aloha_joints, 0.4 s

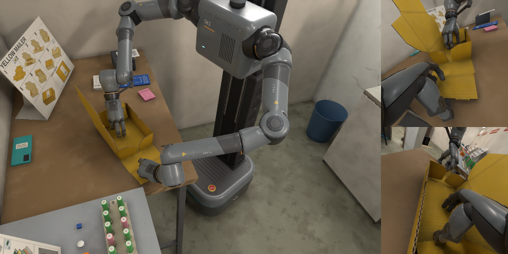R joints 45 66 -70 109 77 -34 -12, 531 -147 818, 0 1 -100, 48 88 1, 62, tips 17 6 123, 27 84 125, 6 84 124, -13 41 66. L joints 45 50 -57 81 111 -52 -45, 562 127 808, -22 -22 -95, -40 91 -12, 29, tips 17 -15 108, 27 -78 109, 6 -44 75, -13 -40 67. Torso joints 671. Base. Camera 909 673 1743, -48 -49 -72, -75 66 5
[0.787, 0.875, -0.996, 1.417, 1.931, -0.915, -0.784, 0.31, 0.017, -0.015, 0.108, 0.027, -0.078, 0.109, 0.006, -0.044, 0.075, -0.013, -0.040, 0.067, 0.780, 1.148, -1.215, 1.897, 1.339, -0.587, -0.218, 0.65, 0.017, 0.006, 0.123, 0.027, 0.084, 0.125, 0.006, 0.084, 0.124, -0.013, 0.041, 0.066, 0.671, 0.000, 0.000, 0.000]

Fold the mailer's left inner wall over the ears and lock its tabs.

[0.777, 0.883, -0.989, 1.456, 1.919, -0.873, -0.764, 0.30, 0.018, -0.015, 0.107, 0.027, -0.078, 0.109, 0.006, -0.044, 0.075, -0.013, -0.040, 0.066, 0.763, 1.137, -1.223, 1.870, 1.362, -0.561, -0.260, 0.61, 0.017, 0.010, 0.123, 0.027, 0.084, 0.125, 0.006, 0.084, 0.125, -0.013, 0.041, 0.065, 0.671, 0.000, 0.000, 0.000]
